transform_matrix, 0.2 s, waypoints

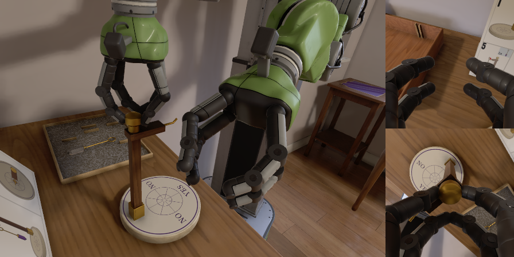R 625 11 246, -1 0 -100, 51 -86 0, 20, tips 18 -17 146, 18 19 146, -18 5 145, -18 -5 145. L 701 199 262, 84 0 -54, 0 -100 0, 36, tips 18 26 146, 18 -26 147, -18 -26 147, -18 26 147. Camera 882 277 430, -74 -45 -49, -56 82 10
right matrix: 0.858 0.513 -0.006 0.625 0.513 -0.858 0.000 0.011 -0.005 -0.003 -1.000 0.246; gripper: 0.020; thumb: 0.018 -0.017 0.146; index: 0.018 0.019 0.146; middle: -0.018 0.005 0.145; ring: -0.018 -0.005 0.145
left matrix: 0.539 -0.002 0.843 0.701 0.000 -1.000 -0.002 0.199 0.843 0.001 -0.539 0.262; gripper: 0.036; thumb: 0.018 0.026 0.146; index: 0.018 -0.026 0.147; middle: -0.018 -0.026 0.147; ring: -0.018 0.026 0.147

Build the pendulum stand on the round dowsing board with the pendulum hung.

right matrix: 0.920 0.393 0.002 0.624 0.393 -0.920 -0.001 0.013 0.001 0.002 -1.000 0.246; gripper: 0.005; thumb: 0.019 0.010 0.132; index: 0.018 -0.020 0.124; middle: -0.018 -0.029 0.121; ring: -0.018 0.029 0.121
left matrix: 0.538 -0.002 0.843 0.701 -0.001 -1.000 -0.002 0.199 0.843 0.000 -0.538 0.262; thumb: 0.018 0.027 0.147
